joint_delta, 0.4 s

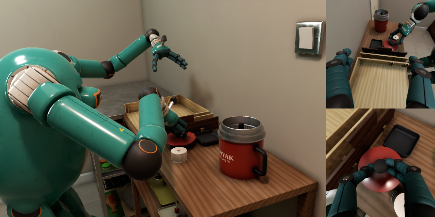R joints 56 47 -48 126 41 -74 128, 464 -46 63, 50 40 -77, 64 -77 2, 24, tips 0 -21 145, 12 19 147, -12 20 146. L joints 59 61 -10 88 -66 88 -135, 520 216 273, 12 -82 -56, -99 -16 2, 126, tips 0 75 145, 12 -74 147, -12 -74 147. Torso joints 466. Camera 188 -981 479, 22 93 -31, 96 -25 -7

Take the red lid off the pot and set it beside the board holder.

R476492469482461537494485t500515495i500484494m500495499 L501500500500500500500500
